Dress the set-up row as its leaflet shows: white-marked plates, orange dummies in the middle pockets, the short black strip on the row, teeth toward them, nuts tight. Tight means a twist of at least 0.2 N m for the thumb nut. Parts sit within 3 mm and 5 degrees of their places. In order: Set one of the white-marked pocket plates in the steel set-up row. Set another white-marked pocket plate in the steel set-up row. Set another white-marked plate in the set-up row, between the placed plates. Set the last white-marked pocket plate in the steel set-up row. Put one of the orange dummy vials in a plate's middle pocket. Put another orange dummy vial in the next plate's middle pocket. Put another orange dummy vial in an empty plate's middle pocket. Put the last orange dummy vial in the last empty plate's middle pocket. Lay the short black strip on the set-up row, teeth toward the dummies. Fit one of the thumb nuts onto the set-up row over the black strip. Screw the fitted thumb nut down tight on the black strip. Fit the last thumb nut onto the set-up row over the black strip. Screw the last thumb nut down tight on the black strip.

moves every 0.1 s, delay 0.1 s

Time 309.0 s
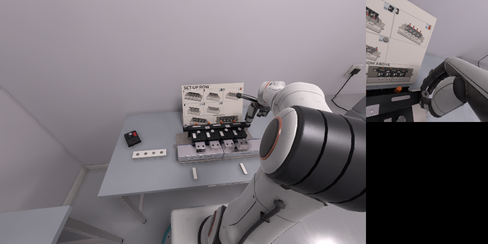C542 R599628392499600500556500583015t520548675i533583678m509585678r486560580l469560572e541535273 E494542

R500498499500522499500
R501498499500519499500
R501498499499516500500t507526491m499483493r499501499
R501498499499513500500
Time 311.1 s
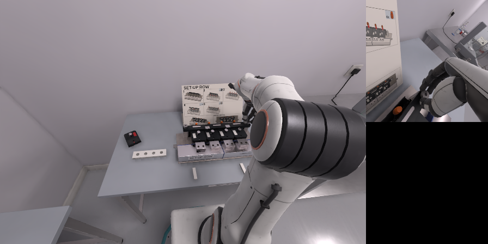C542 R599627393500600500594500535017t518547676i535582678m508587679r486561579l469560572e541536280 E494542

R500500497500479500500t500498499i499502499m500502499
R500500497500475500500t501495500i500507500m500505499r500499502l500499502
R500500497500474501500t502495501i499508500m501504500r500497509l501496505
R500499498501474501500t502497501i499508501m501502500r500498506l501498505
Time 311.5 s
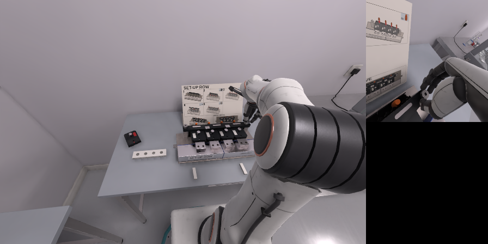C542 R599627392500600499582500557023t518544675i534587677m508590678r486561580l469560572e540535276 E494542

R500499499501475500500t502499501i499503501r500496506l501498508
R500498499501477500500i500500501r500497505l501499506
R500499499501478501500i500498500l501499506
R501499499501479501500r500500503
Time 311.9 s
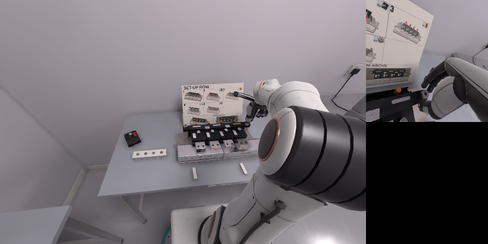C542 R599627392500600499555501583031t521541677i533593678m509592678r486556589l469556581e541535273 E494542

R501500500501484501500r500501502
R500499500501492501500r500501502l500500501
Rr500501502
hold
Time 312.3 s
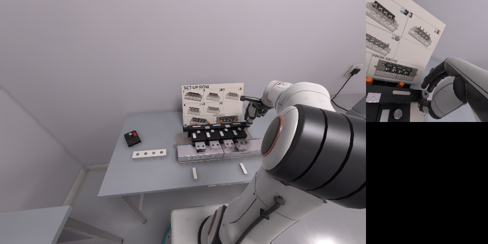C542 R599627392500600499535501594030t521541677i533592678m509592678r486556592l470556584e542535274 E494542

hold
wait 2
R500500500
hold
hold
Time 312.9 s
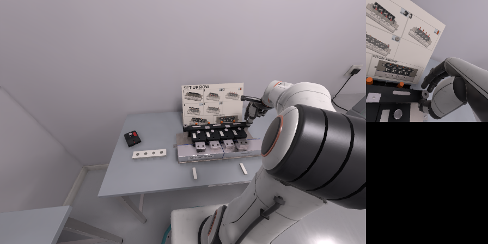C542 R599627392500600500535500594030t521541677i533592678m509592678r486557593l469556584e542535274 E494542

R500499500
hold
Rt500503500i500497500m500497500
R500500499t500505500i500495500m500495500
R500501499t500505500i500495500m500495500
Rt500505500i500494500m500495500
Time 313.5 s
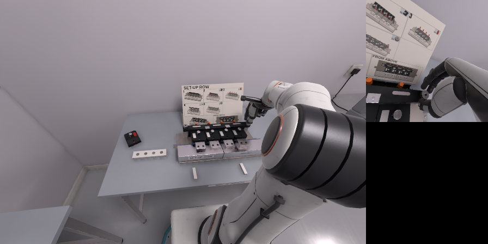C542 R599627392500600500535500594023t521544677i533588678m509588678r486557593l469556584e542535274 E494542

Rt500501500i500495500m500498500
Rt500499500i500494500m500500499
R500500499t501507498i500497499m500496498
Rt502519494i498492496m500491496r500501497l501500497
R500500499500501500500t503530490i497488495m499486495r500500496l501501496
